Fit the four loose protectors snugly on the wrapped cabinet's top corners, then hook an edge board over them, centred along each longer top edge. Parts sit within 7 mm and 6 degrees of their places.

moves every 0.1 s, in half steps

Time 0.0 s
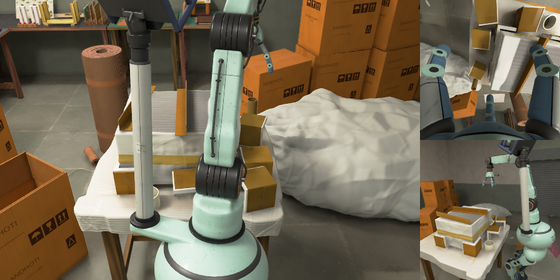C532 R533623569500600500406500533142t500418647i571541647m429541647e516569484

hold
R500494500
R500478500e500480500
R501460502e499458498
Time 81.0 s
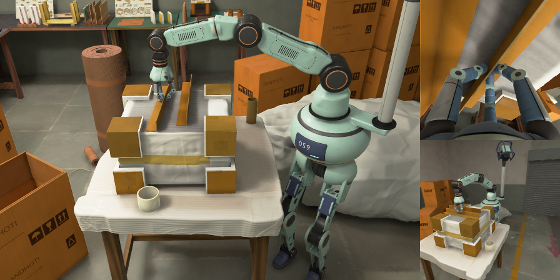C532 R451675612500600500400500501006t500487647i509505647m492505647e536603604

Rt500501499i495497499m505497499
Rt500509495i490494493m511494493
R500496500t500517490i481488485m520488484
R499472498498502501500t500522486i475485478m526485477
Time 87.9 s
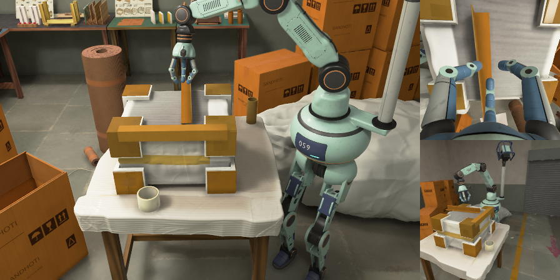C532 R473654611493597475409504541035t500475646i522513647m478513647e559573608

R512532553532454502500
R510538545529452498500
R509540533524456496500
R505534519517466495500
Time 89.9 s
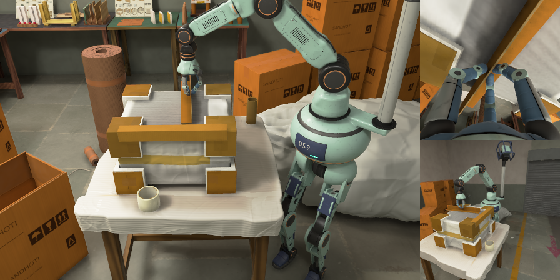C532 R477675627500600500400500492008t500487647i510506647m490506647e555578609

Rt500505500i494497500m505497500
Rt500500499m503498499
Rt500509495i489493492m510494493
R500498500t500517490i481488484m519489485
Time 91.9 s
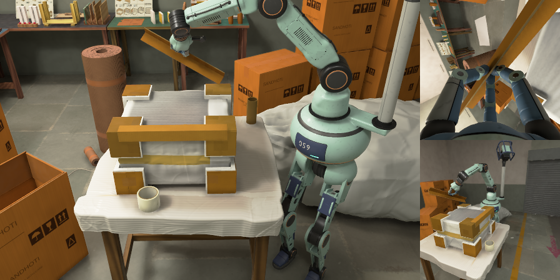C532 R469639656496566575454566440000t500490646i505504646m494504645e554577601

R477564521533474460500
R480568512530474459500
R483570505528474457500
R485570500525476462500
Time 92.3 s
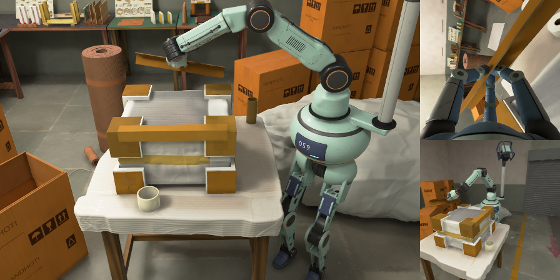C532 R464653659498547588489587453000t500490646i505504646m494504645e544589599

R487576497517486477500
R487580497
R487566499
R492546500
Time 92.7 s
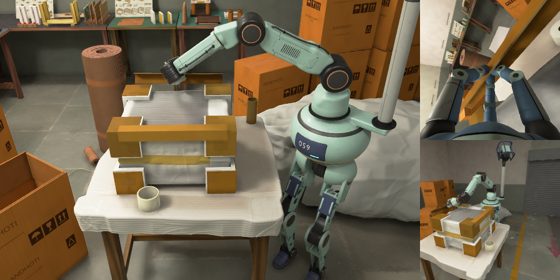C532 R460669659497541591501591459000t500490646i505504646m494504645e537600598

R498522499
hold
hold
hold
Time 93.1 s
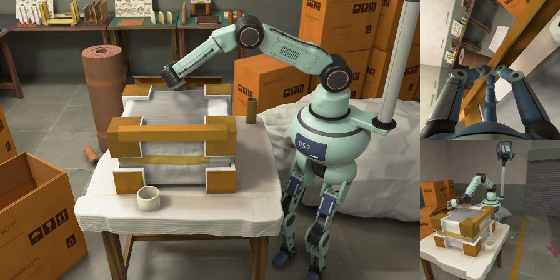C532 R460672658497541591501591459000t500490646i505504646m494504645e537602598

R495510489
R490520478
R491522475
R496518476
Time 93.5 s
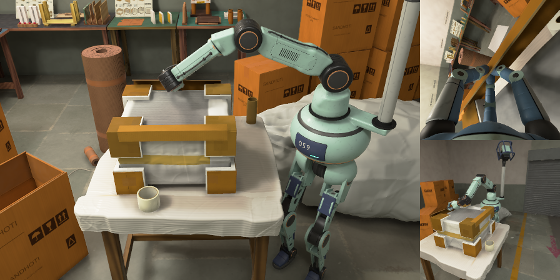C532 R459675655497541591501591459000t500490646i505504646m494504645e535605597

R499518480
R500516484
R501512481
R501510479
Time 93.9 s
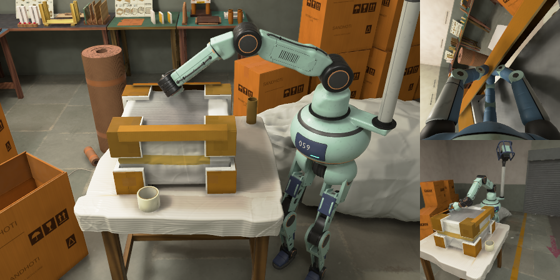C532 R459678651497541591501591459000t500490646i505504646m494504645e534608595

R500510477
R501508479
R500506485
hold
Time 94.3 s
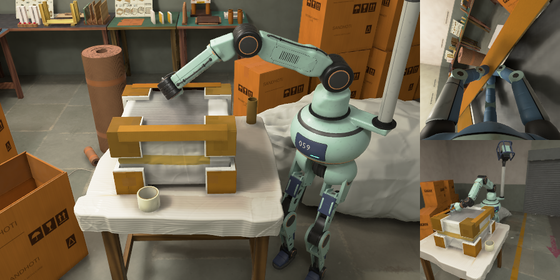C532 R459679648497540591501592460000t500491646i505505646m494505646e534608593

hold
R501500502
R500496508
R505494511
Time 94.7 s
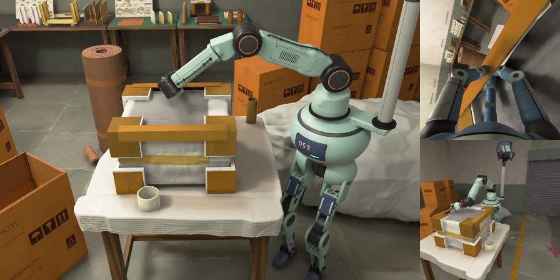C532 R459678649497541591501591459000t500491645i505505646m495505646e534608593

R509494510
R509502504
R507508494
R505510488
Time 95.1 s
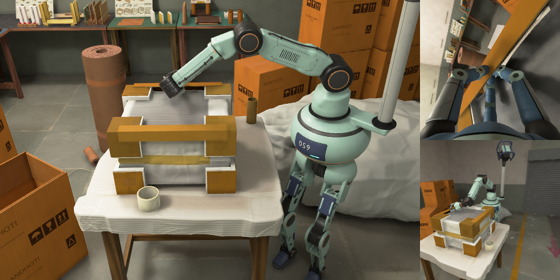C532 R460678649497541591501591459000t500491645i505505646m494505646e535606594

R502508485
R501506487
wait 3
R501502496t500512493i485489487m515489488
Rt500498498i501498496m499499497
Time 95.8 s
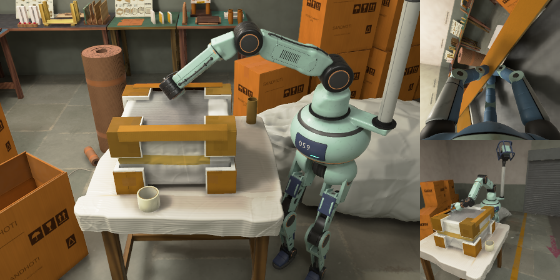C532 R461679648497540591501591460001t500490645i505505646m494505646e535606593

R501500496t500489501i513505500m488505501
R499498490t500488501i514506500m486506501
R500494484498500499500t500489502i515507502m486507502
R500494477494500500500t500496501i508504501m494503501
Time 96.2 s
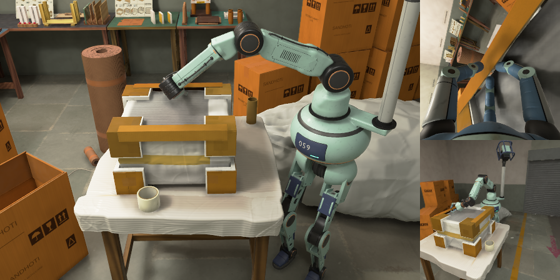C532 R461678645497542591501591458029t500477647i519511646m481511646e535606592

R500492471490500501500i502501500
R500480471483500498500t500501500i499499500m501499500
R501464473477500498500i498499500
R500444484477500500500
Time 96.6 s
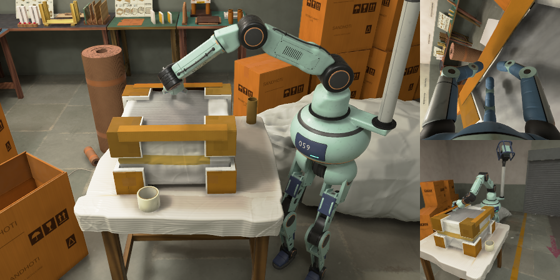C532 R461673639497554584502584446029t500478647i520511646m481511647e538600591

R500432494484500500500
R500440500492502500500
R500458500
R498478501
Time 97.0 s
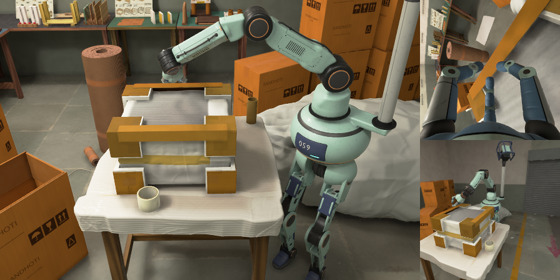C532 R461661639498559581501581441028t500478647i519511646m481511647e542593592

R500492500500500500500
R500500500
hold
R500496500498500499500t500494500i505503500m495503500
R500476500489500499500t500482500i516509500m485509500
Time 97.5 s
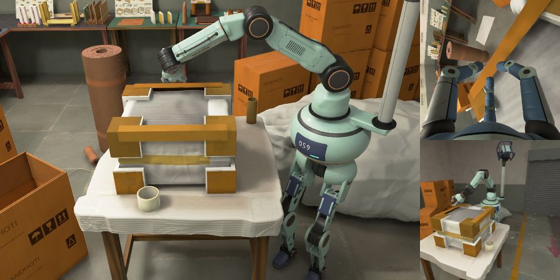C532 R461661639498559580502581441030t500476647i520511646m480511647e543592592

R499452502482500501500t500472500i525515500m475515500
R499430504473500501500t500465500i531518500m469518500
R499424504469500500500t500464500i534519500m466520500
R499436502473500499500t500469499i526515500m474515500
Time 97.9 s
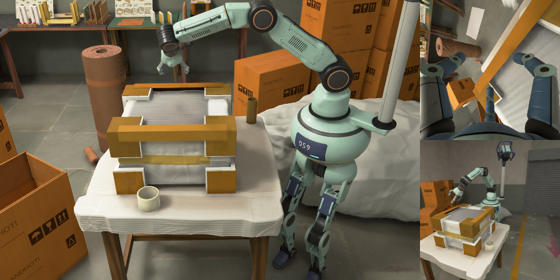C532 R461648639498573568502568427106t500437648i552530648m448530648e547585596

R500456500481500499500i519511499m481511499
R500478500489500499500
Rt500497500
hold
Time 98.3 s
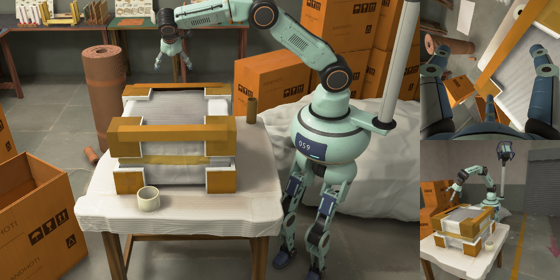C532 R461642639498579561503561421142t500418646i571541647m429541647e548584598

hold
hold
hold
hold
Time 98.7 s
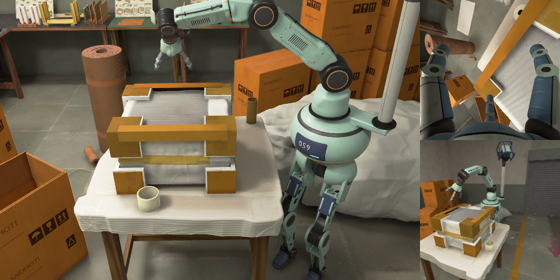C532 R461642639498579561503561421142t500418647i571541647m429541647e548584598

hold
hold
hold
hold
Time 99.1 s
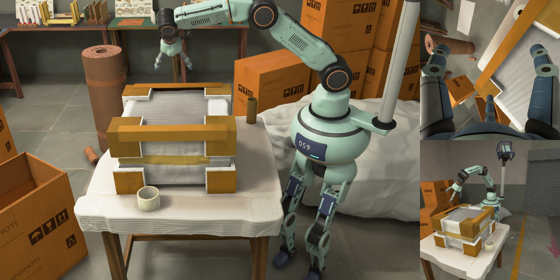C532 R461642639498579561503561421142t500418647i571541647m429541647e548584598

done
